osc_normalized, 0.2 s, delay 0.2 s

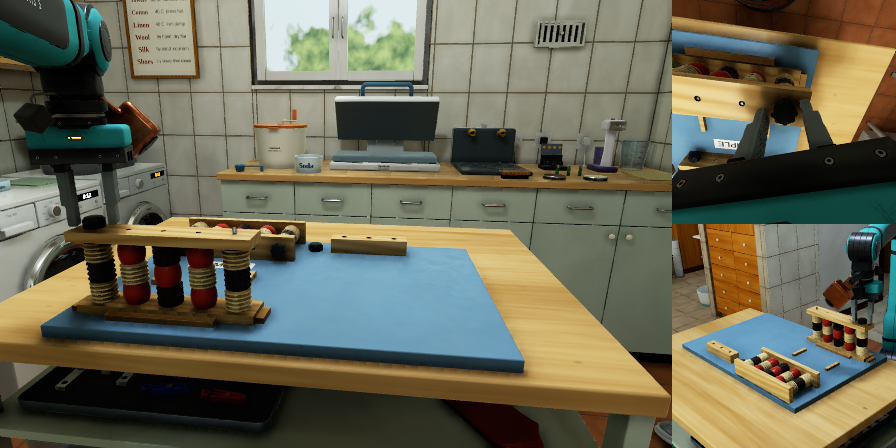R 505 145 1035, 0 0 -100, -28 96 0, 38. Camera -37 -218 1180, 96 6 -26, 6 -100 0

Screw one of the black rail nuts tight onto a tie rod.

[-0.001, 0.002, -0.001, -0.003, -0.001, 0.631, 0.31]
